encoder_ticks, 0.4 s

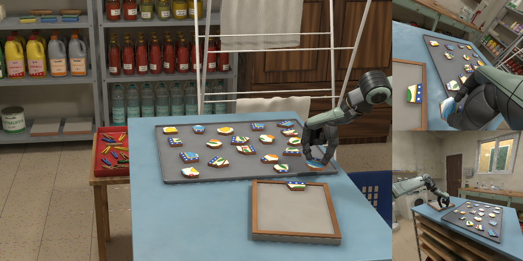R joints -8 4 100 -28 -78 56, 596 -9 79, 7 5 -100, 68 -73 1, 16, tips 19 31 149, 21 79 150, 9 54 76, -14 52 68. Torso joints 798. Base. Camera 1056 1369 758, -8 -92 -39, -100 8 1
1958,2094,3185,1732,1157,2681,16,19,31,149,21,79,150,9,54,76,-14,52,68,798,0,0,2048

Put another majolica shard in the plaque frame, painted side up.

1827,2225,3014,1623,957,3053,1,22,50,144,23,61,145,9,53,77,-14,51,68,798,0,0,2048
